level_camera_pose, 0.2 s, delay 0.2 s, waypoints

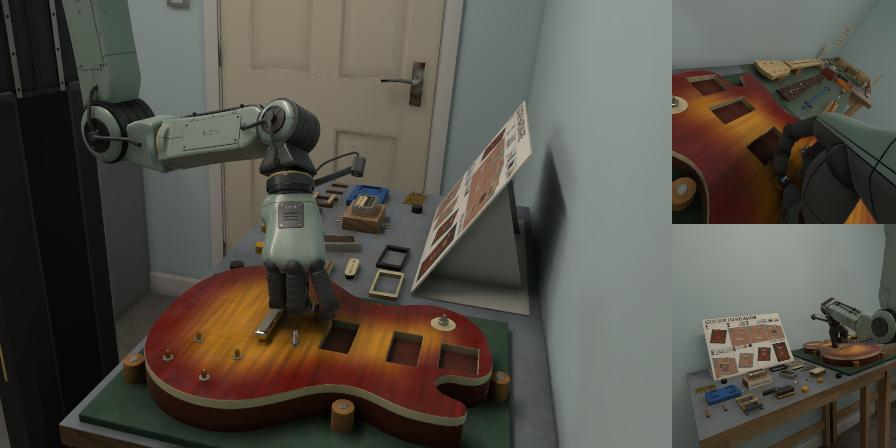R -14 438 713, 9 100 0, 1 0 -100, 0, tips 10 43 129, 35 67 130, 8 54 86, -14 50 77. Base. Camera 498, 2 39 92, 100 -5 0
R496610428509600500501500400000t500500500i500500500m500500500r500500500 B500500500

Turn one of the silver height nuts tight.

R496609428509600500501499400000t507503499i495498499r500500499
